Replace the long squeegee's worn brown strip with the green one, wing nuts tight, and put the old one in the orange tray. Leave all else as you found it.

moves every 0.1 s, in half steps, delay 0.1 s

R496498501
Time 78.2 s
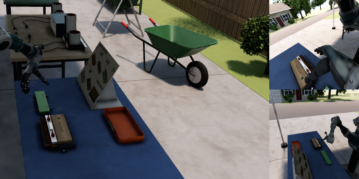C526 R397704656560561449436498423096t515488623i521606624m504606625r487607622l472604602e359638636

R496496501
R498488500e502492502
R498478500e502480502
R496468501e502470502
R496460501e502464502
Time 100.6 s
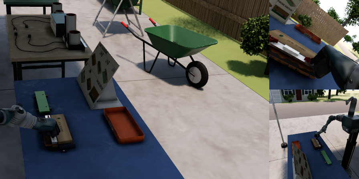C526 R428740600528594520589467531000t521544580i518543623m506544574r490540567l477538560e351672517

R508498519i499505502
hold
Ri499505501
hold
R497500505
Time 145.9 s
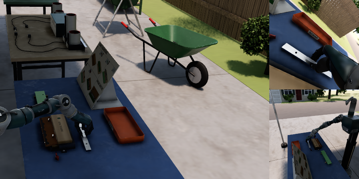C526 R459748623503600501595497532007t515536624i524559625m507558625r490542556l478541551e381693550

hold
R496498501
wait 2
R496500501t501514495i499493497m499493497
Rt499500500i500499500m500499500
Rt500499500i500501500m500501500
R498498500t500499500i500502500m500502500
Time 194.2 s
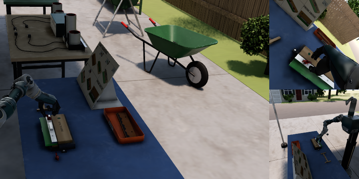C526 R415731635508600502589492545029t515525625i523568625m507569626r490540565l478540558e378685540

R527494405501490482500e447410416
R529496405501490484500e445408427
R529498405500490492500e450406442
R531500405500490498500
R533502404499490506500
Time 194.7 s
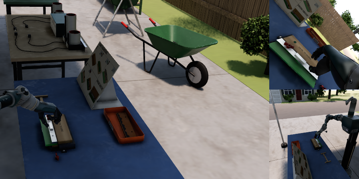C526 R423729611521598504582480553029t515525625i523568625m507569626r490540566l478539560e365663521

R533504404498490511500
R530504413496492513500
R528504423497492515500
R524508434497492515500
R520512445496494513500
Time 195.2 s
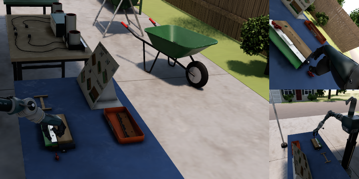C526 R431731586511599503579489560029t515525625i523568625m507569626r490540566l478539560e358648515

R513522459498496511500
R507530474499498506500
R502536487499498504500
R498534498
R496524503
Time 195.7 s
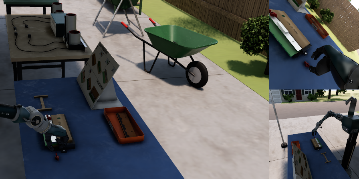C526 R435738576503600502577496563029t515525625i523568625m507569626r490540566l478539560e359649516

R496510503
hold
hold
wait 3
R494498503
hold
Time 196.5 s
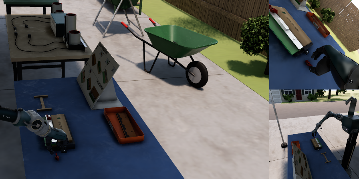C526 R435741576503600502577497563029t515525625i523568625m507569626r490540566l478539560e360651516

hold
hold
R498514502500514500500
R498526502500526500500
R497530505500532500500
R499528504500530498500
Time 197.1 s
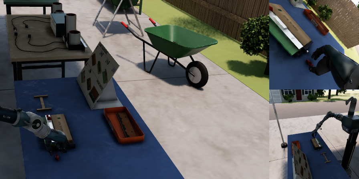C526 R435744576503600502583497556029t515525625i523568625m507569626r490540566l478539560e360653516

R498522502502520498500
R498516500502510500500t500504500i500497500m499496500
R498510500t500506500i500495500m499494500
R496506503t500506500i500495500
Rt500505500i500495500m500494500
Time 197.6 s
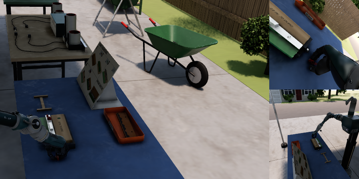C526 R436750576503600502591496542023t515528625i523566626m506566626r490540566l478539560e361657517

R498502502t500506500i500495500m500494500
R498502500t500506500i500495500m500494500
Rt500506500i500494500m500494500
Rt500502499i500494500m500499499
Rt500506498i500498499m500497498
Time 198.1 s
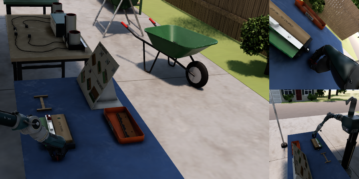C526 R435749576503600502591496542010t515533625i524558626m506558626r490540566l478539560e361657517

R498504500t501513496i499496498m500495497r500500498l501500498
Rt502519494i498494497m500492497r500500497
R498498500t502520493i498492497m500491496l501500497
R498480502r500500497
R496456503t501515495i499492497m499493497r500500497l501500498
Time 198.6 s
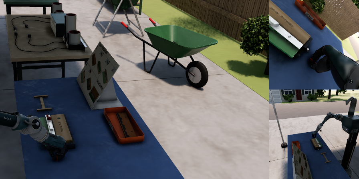C526 R435750576503600502591497542007t515535624i524558626m506557625r490540564l479540557e361657517

R494434503500500498500t501512496i499493497m499494497r500500497l501500498
R493424507499498496500r500500497l500500498
R490426520498490490500l500500498
R484440534497484482500t501513496r500501497l500500498
R478460547496478476500
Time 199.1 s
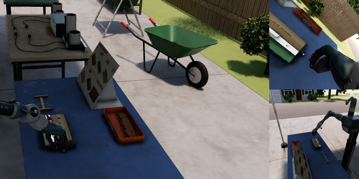C526 R435734578507600501589494545007t515535624i524558625m506557625r490540560l479540554e358647515

R476478555496472476500m500495498l500501498
R474490564497468484500
R475496570497466494500r499501499
R480500565498468509500
R483502558497472519500l500501499
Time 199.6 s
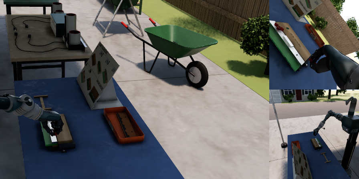C526 R430728592522598502573483566008t515535624i524558625m506557625r490541557l479541552e358648515

R485506552498476523500t501514496m500494498r500501499
R486510545498478523500t500513496
R490516532499484516500r500502499
R491522518500490508500
R493518507
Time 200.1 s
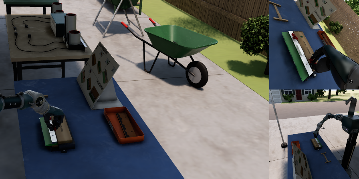C526 R426730605504600503559496581007t515535625i524558625m506557626r490542556l478542551e365659520

hold
Re502494500
hold
hold
hold
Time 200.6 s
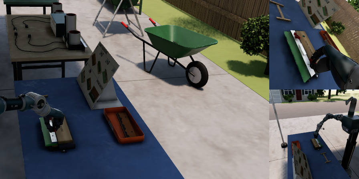C526 R426733606502600503558496582007t515535625i524558625m506557626r490543556l478542551e366660520

R500502500
R502506498
R500510498
R498510500
R496510503
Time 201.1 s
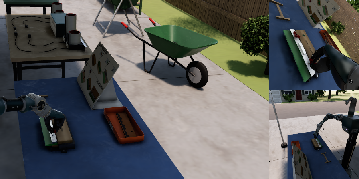C526 R426734605502600503558496582007t515535625i524558625m506557626r490543556l478542551e366660521

R496510503
R496510501
R498508500
R498508500
R496506503
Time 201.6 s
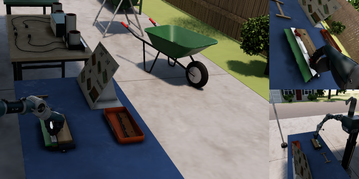C526 R426737605502600503558496582007t515535625i524558625m506557626r490543556l478542551e366662521

R496506503
R496508501t502515495m499492496
R496508501t502516495i498492498
R496498503t503518494i498491497m499491495
Rm500492496
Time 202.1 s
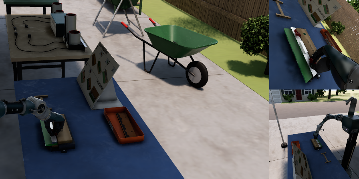C526 R426738605503600503558496582007t515535624i524557625m506556625r490543556l478542551e366662521

R498500500
Rt502518494
hold
hold
R496500501t501513496i498493498m499495498
R494500501
